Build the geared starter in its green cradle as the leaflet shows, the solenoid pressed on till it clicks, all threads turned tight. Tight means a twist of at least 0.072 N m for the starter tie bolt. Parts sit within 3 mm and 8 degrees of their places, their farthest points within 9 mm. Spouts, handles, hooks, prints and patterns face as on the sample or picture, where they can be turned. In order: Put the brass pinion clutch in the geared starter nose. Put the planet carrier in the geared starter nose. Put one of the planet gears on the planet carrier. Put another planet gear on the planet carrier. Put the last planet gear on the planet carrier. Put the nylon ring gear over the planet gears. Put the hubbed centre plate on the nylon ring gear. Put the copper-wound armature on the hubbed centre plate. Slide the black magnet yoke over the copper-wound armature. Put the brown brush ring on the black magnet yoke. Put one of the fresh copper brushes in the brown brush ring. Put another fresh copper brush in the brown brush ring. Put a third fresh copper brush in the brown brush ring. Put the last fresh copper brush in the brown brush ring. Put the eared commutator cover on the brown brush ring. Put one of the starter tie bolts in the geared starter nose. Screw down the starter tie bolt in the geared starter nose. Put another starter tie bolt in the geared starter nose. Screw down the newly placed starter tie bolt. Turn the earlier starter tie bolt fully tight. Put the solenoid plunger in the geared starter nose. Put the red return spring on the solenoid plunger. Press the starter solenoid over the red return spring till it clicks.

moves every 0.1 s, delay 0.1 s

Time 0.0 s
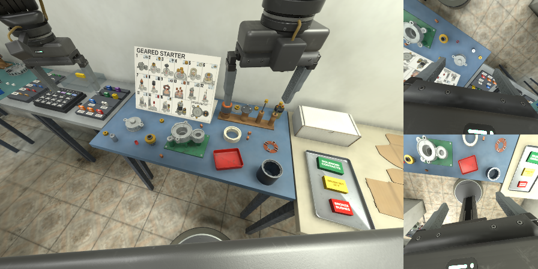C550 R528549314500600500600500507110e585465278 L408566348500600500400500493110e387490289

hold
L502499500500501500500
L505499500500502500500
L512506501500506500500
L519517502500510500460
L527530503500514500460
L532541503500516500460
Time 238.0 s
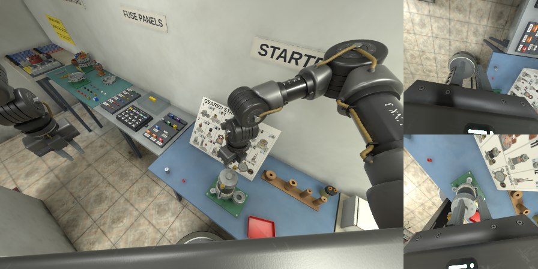C550 R524638326498600503579500561034e579544337 L389616320501600500565500576026e360512277

R450519512504492503500 L487516500
R451523512504492504500 L497509500
R451524511504493504500
R450524511504493504500
R450524511504493504500e461520496
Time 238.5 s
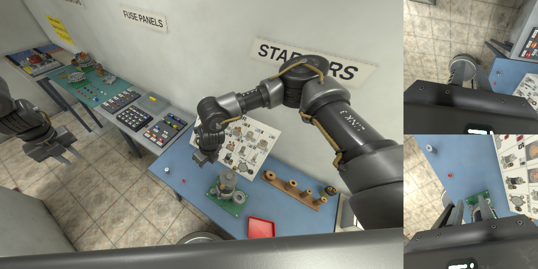C550 R498649332492599508571500571034e558555337 L385621320500600500565500576026e358515277

R450524511503492504500e462518494
R450525511503492504500e462518492
R450525511504493504500
R451525511504493504500
R451526511503493504500
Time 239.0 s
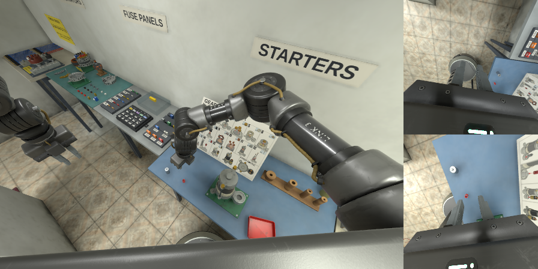C550 R473661337485598511561500579034e538565333 L385621320500600500565500576026e359515277

R453527511503493504500 L500500499
R458527510503493504500
R465526508503494504500e474532480
R478522505e485529484
R491517502e493522489
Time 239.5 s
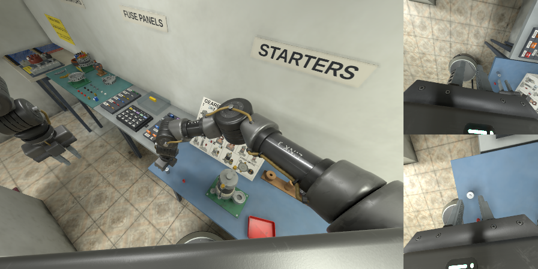C550 R454674341478597513553501585034e523578323 L385621320500600500565500576026e359515277

R499509501
R501504501
hold
hold
hold
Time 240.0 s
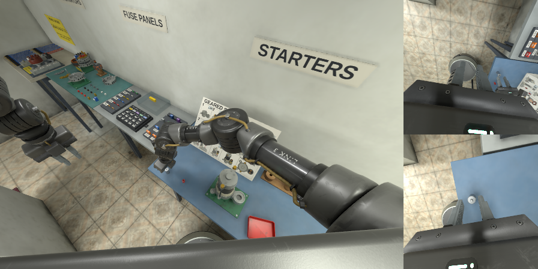C550 R454677342478597513553501585034e523581322 L385621320500600500565500576026e359515277

R501504500500499500500
R501509500
R501515500
R500519500
R499517500e496516491
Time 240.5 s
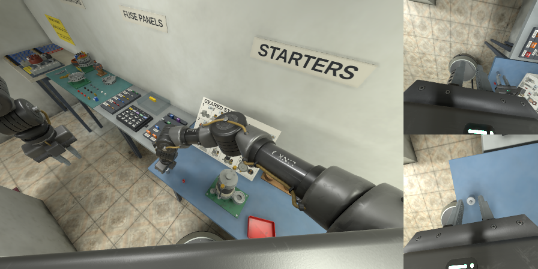C550 R454682342478597513552501586034e521585320 L385621320500600500565500576026e358515277

R500511500e498513494
R501506500
R501503500
hold
hold
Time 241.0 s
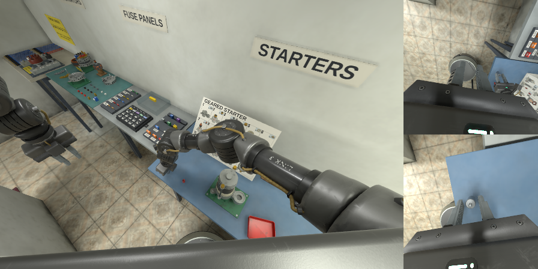C550 R454686342477597513552501586034e521588318 L385621320500600500565500576026e359515277

R500500500500500500483
hold
hold
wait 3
R501499500500500500495
R501494500
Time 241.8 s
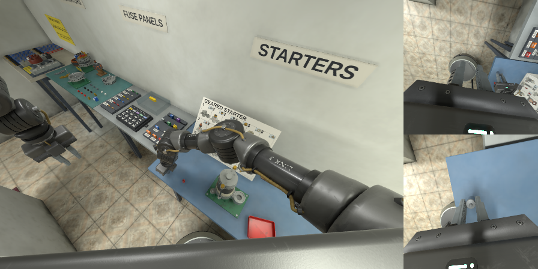C550 R454686342477597513552501586021e521588318 L385621320500600500565500576026e359515277

R501485500
R504472499
R509460499
R518452499
R527451498
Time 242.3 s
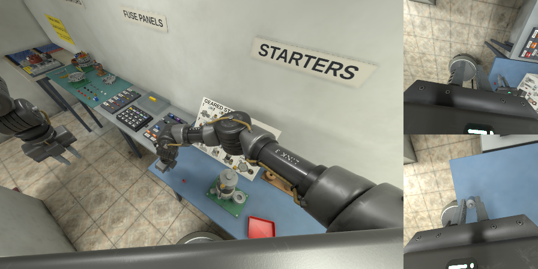C550 R456673342477596513552500586021e529580325 L385621320500600500565500576026e359515277

R536455497e540469524
R543460495e544472521
R548466494
R551470494
R554474494500500499500
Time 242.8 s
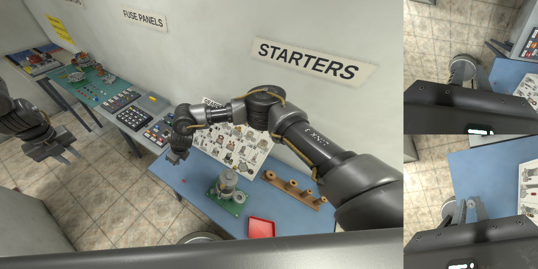C550 R476653340477596514552500586021e552567335 L385621320500600500565500576026e359515277

R554476494
R554478493e551483503
R554478492e552482500
R555478490e554481497
R555478489e553482493
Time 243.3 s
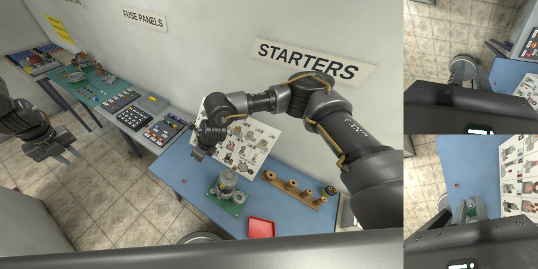C550 R502641336478596514552500586021e578559336 L385621320500600500565500576026e359515277

R553478486e551475491
R552478483e548469488
R551481478e547473485
R550486474e548483481 Le499501500
R547499470
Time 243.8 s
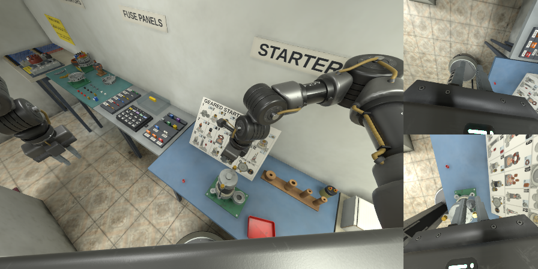C550 R528631328478596514552499586021e603548330 L385621320500600500565500576026e358515277

R542515469
R530531469
R517543470
R506550472
R498551475
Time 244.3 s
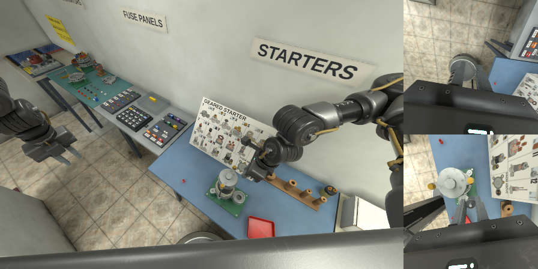C550 R543644314478597514552500586021e614563323 L385621320500600500565500576026e358515277

R494548478e494547493
R494543482
R496531489
R499519494
R500509498
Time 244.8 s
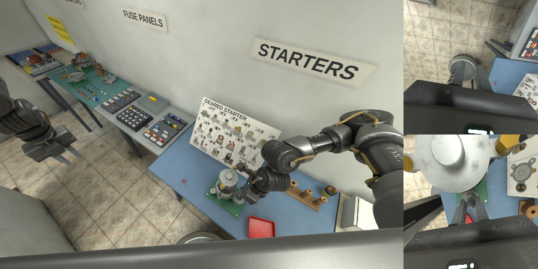C550 R541664305478597514552500586021e613582319 L385621320500600500565500576026e358515277

hold
hold
hold
hold
R499502499
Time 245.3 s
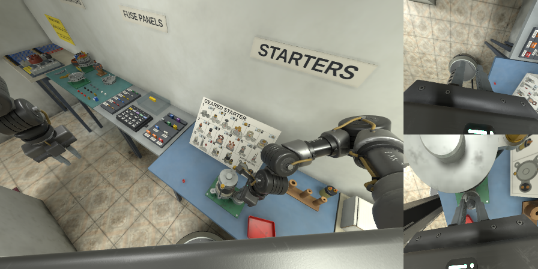C550 R542666305478597514552500586021e613582318 L385621320500600500565500576026e358515277

R498504498499499501500
R499508498
R500510499
R500510500
R500507500
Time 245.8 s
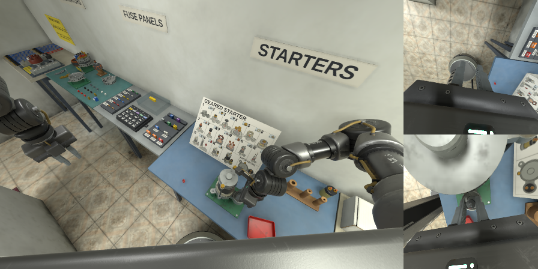C550 R541669304477597512551501586021e614586316 L385621320500600500565500576026e358515277

R500504500
R500502500
R500501500
hold
hold
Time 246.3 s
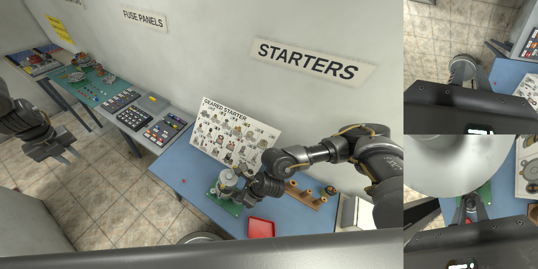C550 R541671304477597512551501586021e615587315 L385621320500600500565500576026e358515277

R500500500500500500510
R500500500500500500506
hold
hold
R500499500
R500493500
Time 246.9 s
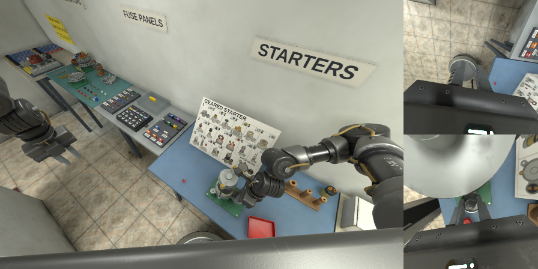C550 R541671304477597512551501586027e615587315 L385621320500600500565500576026e358515277

R500487499
R500482499
R498481497
R492481491
R483484483
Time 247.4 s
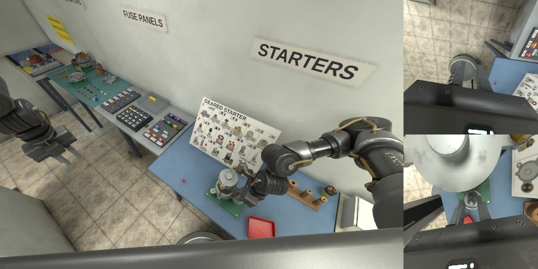C550 R540664303477596513551501586027e611581320 L385621320500600500565500576026e358515277

R471489474e426489537
R461494469e393485539
R455499469
R453503472e377485511
R456506479e392476501
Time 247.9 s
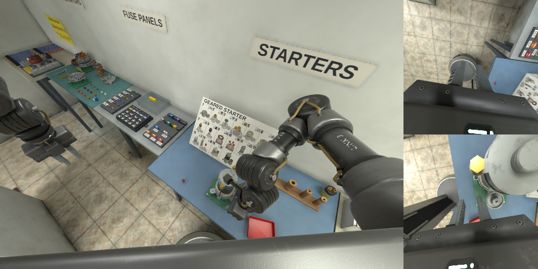C550 R524660290477596513551501586027e563576334 L385621320500600500565500576026e359515276

R461507488e413469494
R464507493e424459487
R462509502500500500500e440463485
R455511515e479489493
R453514528e521519505
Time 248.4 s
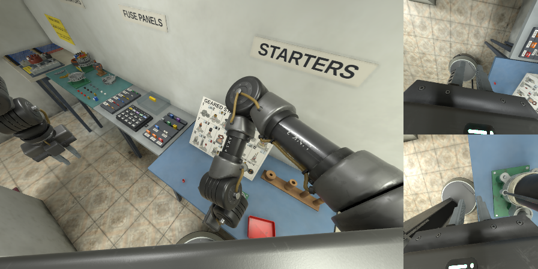C550 R503664287477596514551500586027e529562330 L385621320500600500565500576026e358515277

R459514539e540534508
R468514548e542535506
R474515552e530524503
R478516553
R479517553
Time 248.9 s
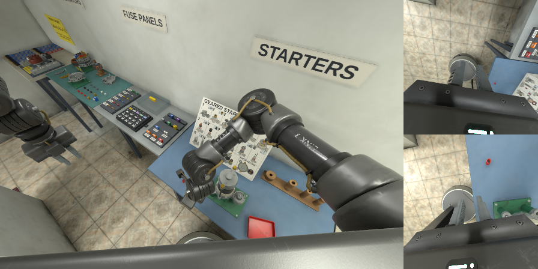C550 R484672307478597513551500586027e543574332 L385620319500600500565500576026e358515276

R481520549
R484523541e494511495
R489522528
R494518515
R498512505
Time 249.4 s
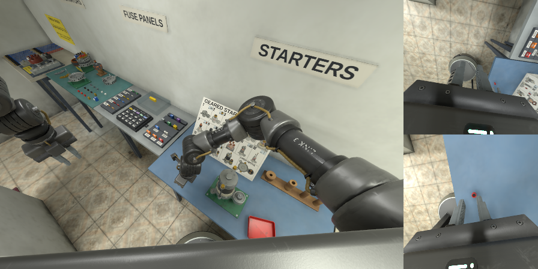C550 R477683327478597513551501586027e542580330 L385621319500600500565500576026e358515277

R499505500
hold
hold
hold
R501503502
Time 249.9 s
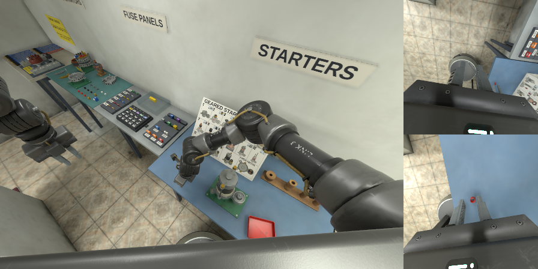C550 R476685328477597513551500586027e541581329 L385621320500600500565500576026e358515277

R501507503
R501512502e501512496
R500515501e503518494
R500513500500501500500e503517494
R501508501
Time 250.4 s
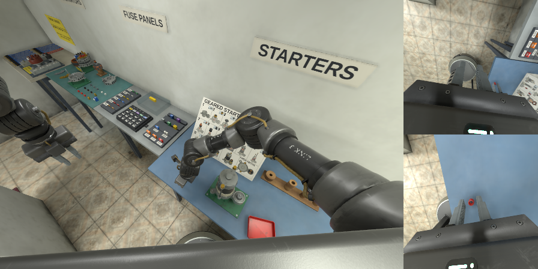C550 R476690329478597513551500586027e542587327 L385621320500600500565500576026e358515277

R501504500
R500502500
hold
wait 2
R500500499500500500483
hold
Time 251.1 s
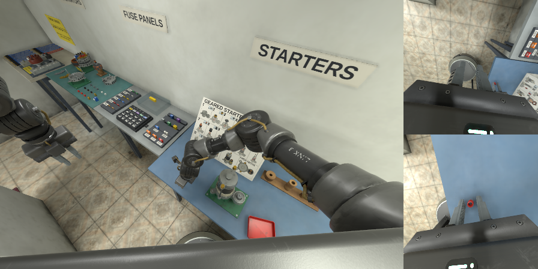C550 R476691329478597513552500586027e542588327 L385621320500600500565500576026e358515277

hold
hold
R501497500
R501492501
R504484501
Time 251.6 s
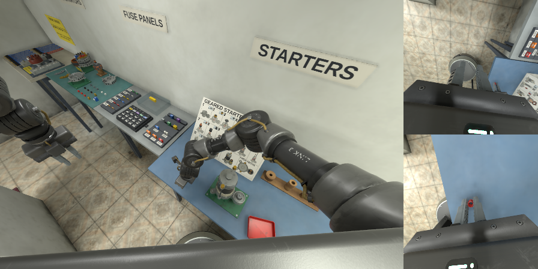C550 R476691329478597513552500586013e543587327 L385621320500600500565500576026e358515277

R508476500
R511471491
R512472475e509482509
R514476461e504488505
R515480452e500493502
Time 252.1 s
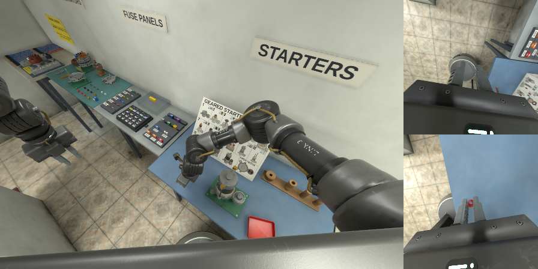C550 R481678323477596514552500585013e547579331 L385621320500600500565500576026e358515276

R516483448e497498500
R519485447e491499498
R524485448
R528485451
R534485458
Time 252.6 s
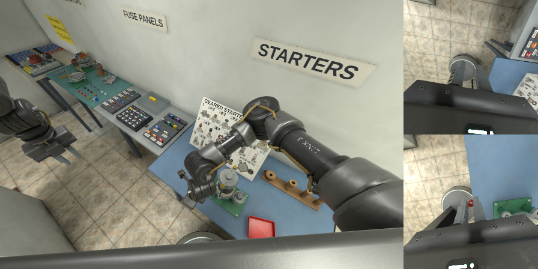C550 R491670298477596514552500586013e544579331 L385621320500600500565500576026e358515277

R539485467500500499500
R546486480e501491504
R550487494e517486509
R553489508e544485512
R553490519
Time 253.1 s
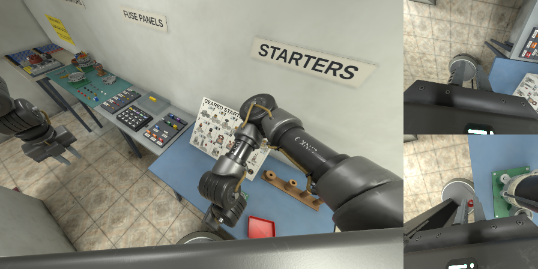C550 R512662287478596514552500586013e550574334 L385621320500600500565500576026e359515277

R552492526
R550495530
R544499530
R536504527
R525508520
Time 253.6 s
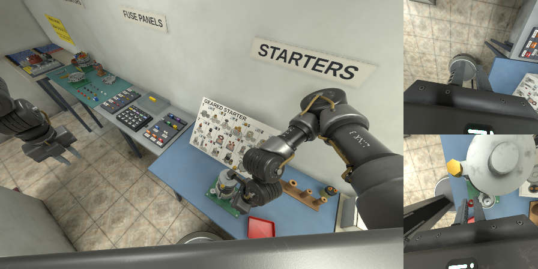C550 R536660300478597513552500585013e600572328 L385621320500600500565500576026e358515277

R513509511
R504508505
hold
hold
hold
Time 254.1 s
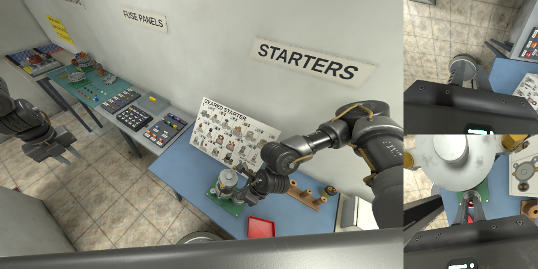C550 R541663304478597513552500586013e609575323 L385621320500600500565500576026e358515277

hold
R500499500503500502500
R500498500505500503500
hold
hold
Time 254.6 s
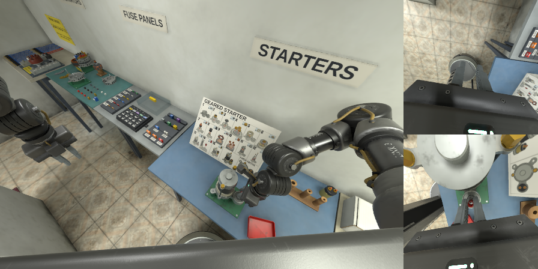C550 R541663304476595517552498586013e612576321 L385621320500600500565500576026e358515277

hold
hold
R499502500500500501500
R500504499
R501506499
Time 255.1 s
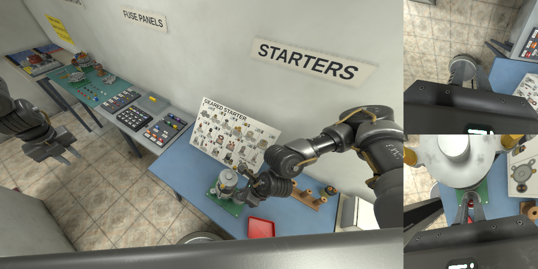C550 R541663304475595518552498585013e613578320 L385621320500600500565500576026e358515277

R501506499
R500506499
R499505500
hold
R500502500
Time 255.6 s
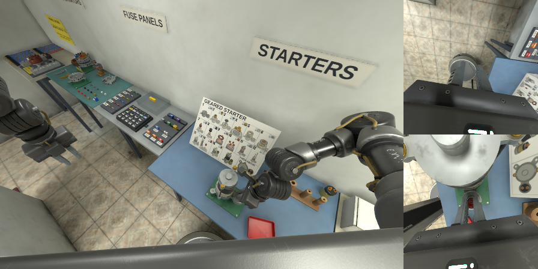C550 R541666304475595518552498585013e614580319 L385621320500600500565500576026e358515277

hold
hold
hold
hold
R500500500500501500510
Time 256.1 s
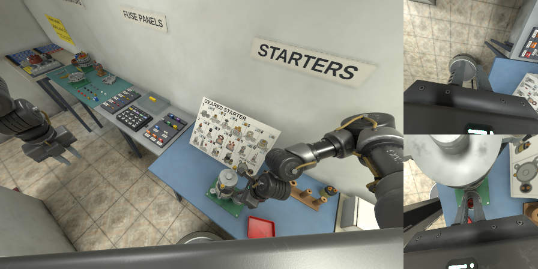C550 R541667304475595518552498585013e614580318 L385621320500600500565500576026e358515277

R500500500500501500505
R500500499500500500500
hold
R500499500
R500494500
R501488500
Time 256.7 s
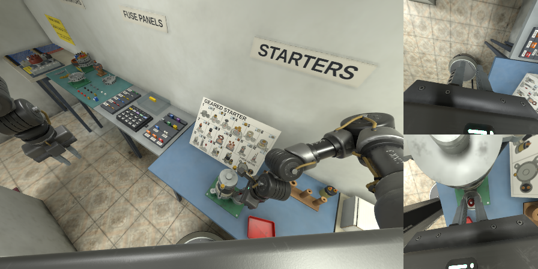C550 R541666304475595518552498585018e614580319 L385621320500600500565500576026e358515277

R505483500500502499500
R512482501500504499500
R526486503499509498500
R542492504497514498540
R552497504497517497500e545482471
